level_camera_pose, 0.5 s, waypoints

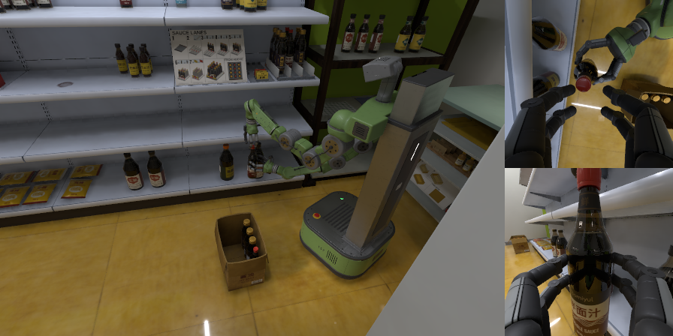R 33 1063 1479, -89 -1 46, 46 0 89, 57, tips 18 -35 146, 18 39 146, -18 38 146, -18 -35 146. L 15 916 1468, 0 100 0, 39 0 -92, 40, tips 19 28 146, 18 -28 147, -18 -27 146, -18 28 146. Base. Camera 1489, 2 60 80, 100 -3 0
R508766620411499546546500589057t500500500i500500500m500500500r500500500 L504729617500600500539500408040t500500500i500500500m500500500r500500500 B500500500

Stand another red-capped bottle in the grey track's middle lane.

R523762613411499546546500589043t500536486i500446476m500446475r500550477 L504728611500600500548500412039
